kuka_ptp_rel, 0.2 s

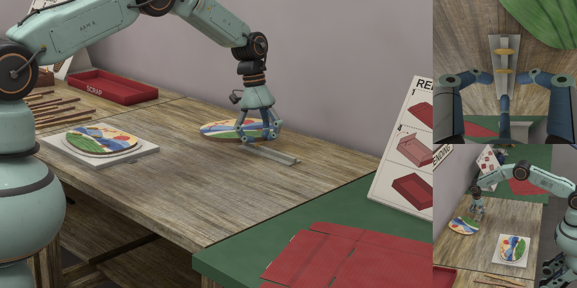R joints 2 57 59 -16 56 34, 638 -81 35, 1 -24 -97, 89 -44 11, 44, tips 0 -30 132, 26 15 132, -26 15 132. Torso joints 276. Base. Camera -548 -1307 660, 60 72 -35, 77 -64 1

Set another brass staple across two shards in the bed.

PTP_REL {A1 0.06, A2 0.20, A3 -0.31, A4 0.04, A5 0.10, A6 -0.11}
GRIP(43.7)
